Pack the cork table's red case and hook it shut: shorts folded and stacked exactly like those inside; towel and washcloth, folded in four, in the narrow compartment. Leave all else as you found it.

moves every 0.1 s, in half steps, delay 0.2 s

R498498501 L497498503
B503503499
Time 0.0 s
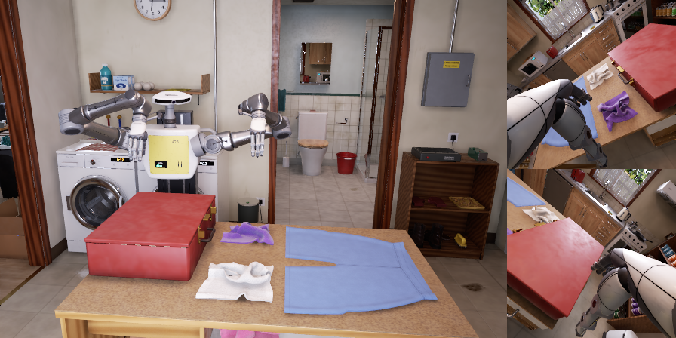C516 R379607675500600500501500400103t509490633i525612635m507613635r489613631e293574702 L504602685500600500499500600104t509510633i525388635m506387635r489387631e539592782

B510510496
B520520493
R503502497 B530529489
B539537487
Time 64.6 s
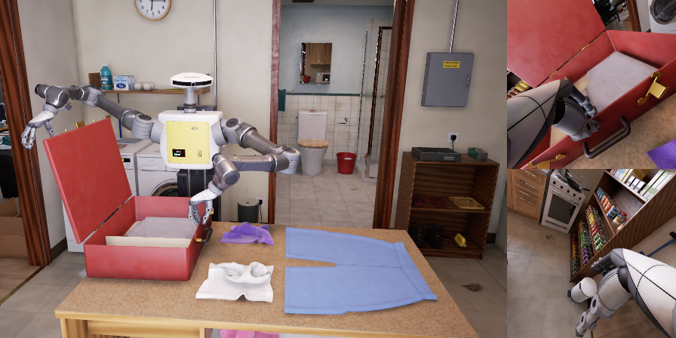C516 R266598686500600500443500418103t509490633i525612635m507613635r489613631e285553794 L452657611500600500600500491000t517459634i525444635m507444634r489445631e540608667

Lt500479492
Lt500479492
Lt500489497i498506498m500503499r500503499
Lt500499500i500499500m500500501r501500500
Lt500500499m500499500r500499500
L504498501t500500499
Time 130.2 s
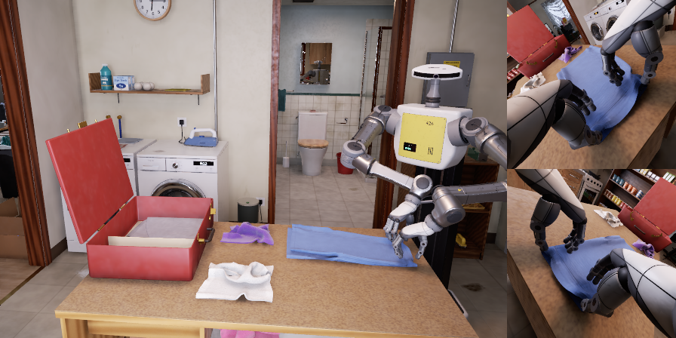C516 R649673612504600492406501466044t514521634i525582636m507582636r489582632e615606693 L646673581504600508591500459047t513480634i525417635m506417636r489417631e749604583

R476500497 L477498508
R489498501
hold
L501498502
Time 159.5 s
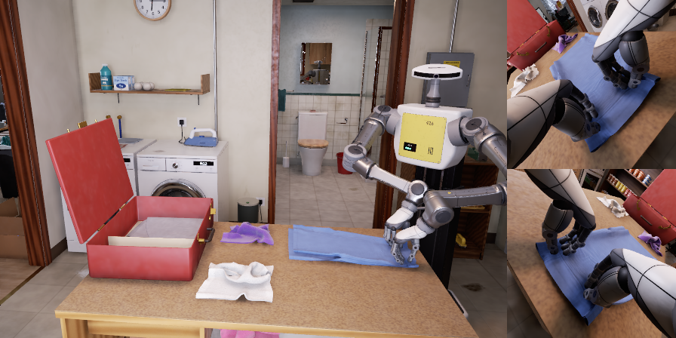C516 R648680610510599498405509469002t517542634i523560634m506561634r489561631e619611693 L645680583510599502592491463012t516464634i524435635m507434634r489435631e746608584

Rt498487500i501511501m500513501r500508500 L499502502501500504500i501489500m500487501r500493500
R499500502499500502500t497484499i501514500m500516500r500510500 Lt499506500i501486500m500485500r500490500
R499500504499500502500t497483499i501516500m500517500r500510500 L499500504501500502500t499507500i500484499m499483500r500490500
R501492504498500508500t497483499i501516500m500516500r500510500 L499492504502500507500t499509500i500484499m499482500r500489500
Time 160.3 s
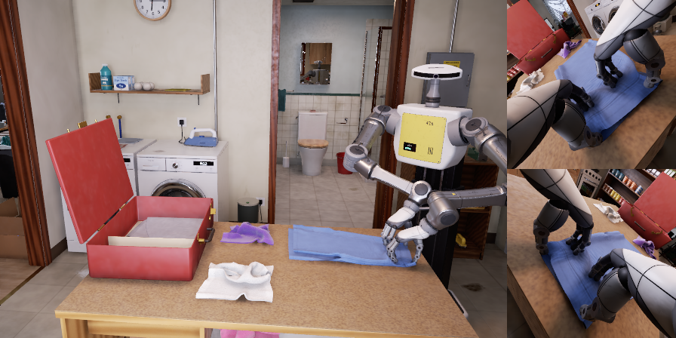C516 R647679610501600495405499469067t512509632i524591633m507594634r489583631e620610691 L644678583502600505593500463063t513483634i525405634m506402635r489414631e751609585

R503476503496500515500t500500502i500498501m500499501r500501500 L502478501505500514500i500506500m501510500
R501486502497500510500t499497501i500499501m500498501 L502486501504500509500m500505500
Rt499497500m500496500 Lm500502500
Rt501504500m500495500r500501500
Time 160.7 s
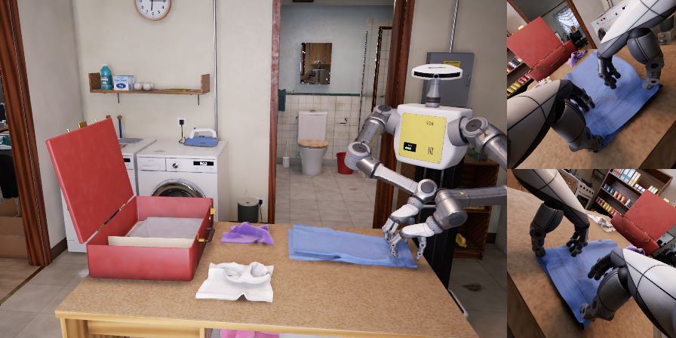C516 R648675610491599492405489469056t513516634i524586635m506592635r489586631e621607690 L645674583492599509592510463057t513485634i524412635m507411635r489413631e754608585

Rm500495500
Rt501515499i500491499m500496500
Rt500501500i501500500m500499500
Ri500502500 L501496502
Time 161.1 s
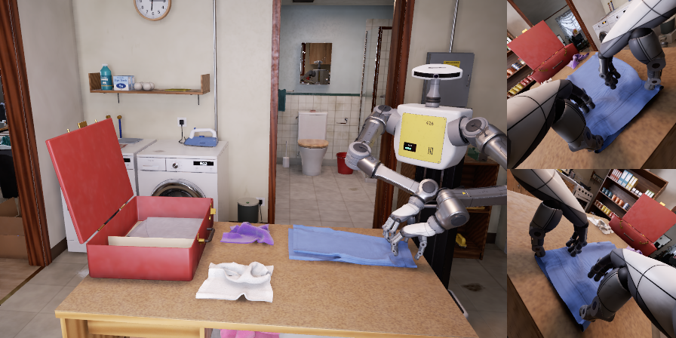C516 R648674610490599491406488469057t513514634i524587636m506588635r489587631e621607689 L645674582491599510592512463056t513485634i524413635m507413635r489413631e755609585

hold
hold
hold
R505500504 L505500504
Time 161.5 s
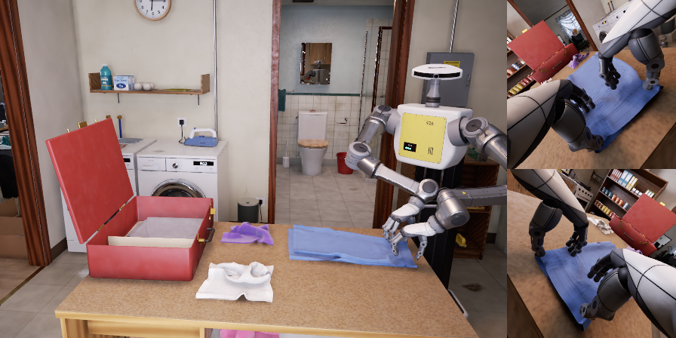C516 R648674610490599491406488469055t513515634i524586636m506587635r489587631e622607689 L645674582491599510592512463056t513485634i524413635m507413635r489413631e755608585

R512504503 L510506503
R515506504 L514508502
R515508504 L514508502
R510510503 L510510503
R503514503 L503514503
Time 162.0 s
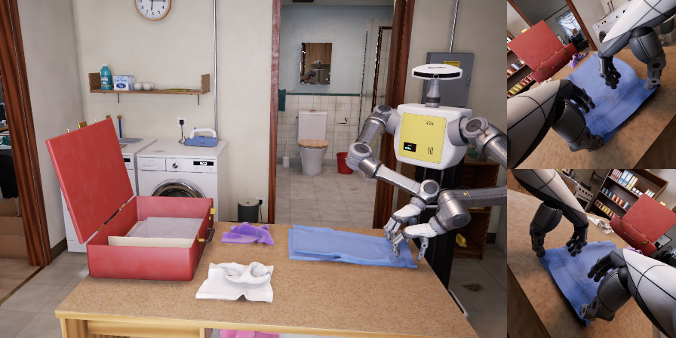C516 R650675610490599491406488469055t513515634i524586636m506587635r489587631e623608689 L647675582491599509592512463056t513485634i524413635m507413635r489413631e757609585

R499516504 L499518502
R501516504 L499516504
R501508502 L501508502
L501500502
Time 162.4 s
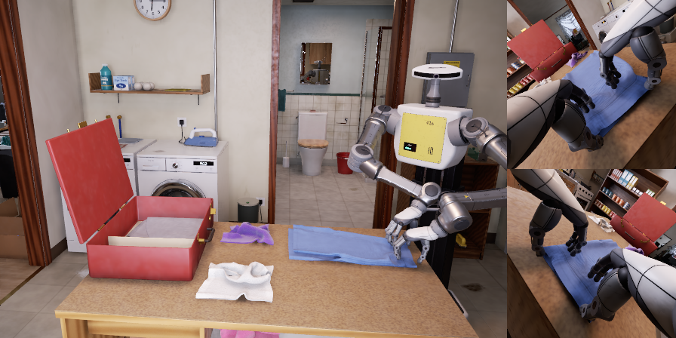C516 R651679611490599491406488470055t513515634i524586636m506587635r489587631e624611689 L647679582491599510592512463056t513485634i524413635m507413635r489413631e757611586

R499498502
hold
hold
R499500504 L499500502
R499504504 L501504502
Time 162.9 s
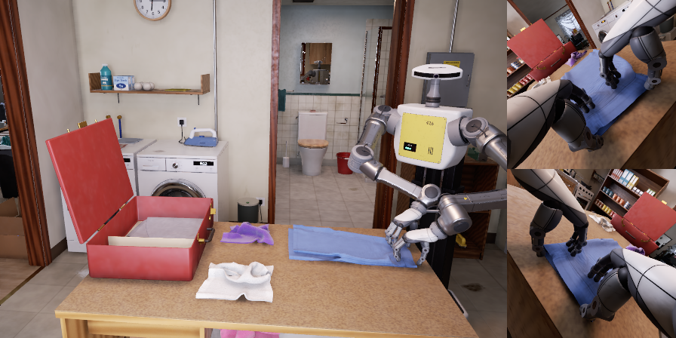C516 R651679610490599491406488469055t513515634i524586636m506587635r489587631e625611689 L647679582491599510592512463056t513485634i524413635m507413635r489413631e757611586

R499504502 L501506504
R499504502 L499504504
R499504502 L499504504
R499506502
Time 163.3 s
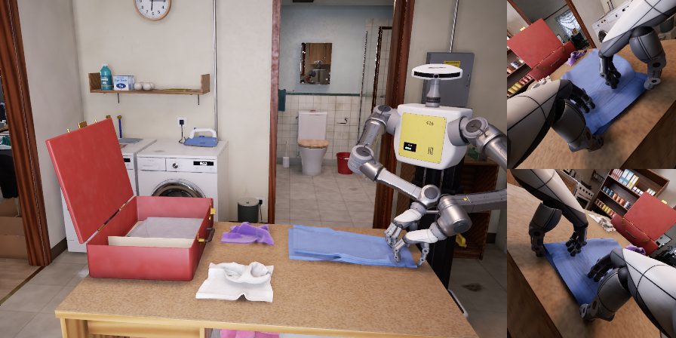C516 R651680610490599491406488470055t513515634i524586636m506587635r489587631e625611689 L647680582491599509592512463056t513485634i524413635m507413635r489413631e756611586

R499506502
hold
L501506504
R499504502
hold
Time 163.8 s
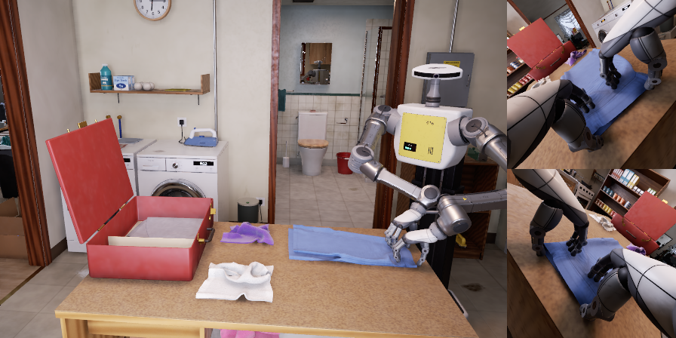C516 R651681610490599491406488469055t513515634i524586636m506587635r489587631e625611689 L647680582491599509592511463056t513485634i524413635m507413635r489413631e756612586

Rt500499500 L501504502
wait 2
Rt500499501
Rt500500501i500499500m500499500r500499500 L499504504t500499500i500501500m500501500r500501500
Rt500502500r500497500 L499504504501500502500t500498500r500503500
Rt501510499i500494500m500497500r500494500 Lt500491499i500504500m500502499r500505500
Rt502522496i500488498m500494499 Lt501480497i500510499m500505499
R499504502499500504500t503534491i499482496m500490498r500496500 L501504504501500502500t502471494i499515498m500508498r500503500
